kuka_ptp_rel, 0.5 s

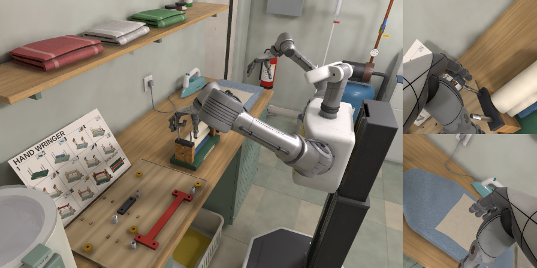R joints -15 83 55 127 91 -94 29, 412 -534 1106, 0 0 -100, 100 0 0, 104, tips 9 -10 133, 25 112 135, 7 113 135, -11 113 131. L joints 120 58 -106 127 71 -68 92, 604 103 1048, 3 16 -99, -100 8 -2, 93, tips 10 4 134, 26 -106 135, 7 -106 135, -11 -44 68. Torso joints 624. Base. Camera 164 1111 1747, 28 -79 -54, -93 -35 3

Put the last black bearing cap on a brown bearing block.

R: PTP_REL {A1 0.00, A2 0.01, A3 0.07, A4 0.09, A5 0.03, A6 -0.05, A7 0.07}
L: PTP_REL {A1 -0.27, A2 2.97, A3 0.02, A4 -0.32, A5 0.53, A6 0.84, A7 -2.62}
L: GRIP(80.2)
L: SET_thumb({thumb_x 1.4, thumb_y -7.1, thumb_z 0.1})
L: SET_index({index_x -0.4, index_y 8.8, index_z 0.0})
L: SET_middle({middle_x 0.0, middle_y 8.9, middle_z 0.0})
L: SET_ring({ring_x 0.0, ring_y 0.3, ring_z 1.0})
